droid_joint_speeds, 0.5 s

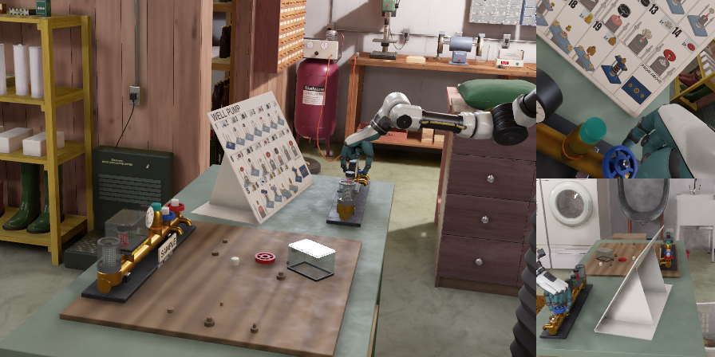R joints 8 45 86 30 -61 24, 474 -542 948, 0 0 -100, 92 -40 0, 28, tips 16 17 124, 15 75 125, 7 45 63, -10 43 56, -22 42 51. Torso joints 446. Base. Camera 991 1379 1482, -13 -95 -28, -99 12 4

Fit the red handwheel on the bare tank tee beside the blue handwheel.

[0.04, 0.22, 0.25, 0.15, -0.26, 0.18, 0.64, 0.000, -0.003, 0.000, 0.000, 0.008, 0.000, 0.000, -0.002, 0.021, 0.001, -0.006, 0.016, 0.001, -0.005, 0.013, 0.000, 0.000, 0.000, 0.000]
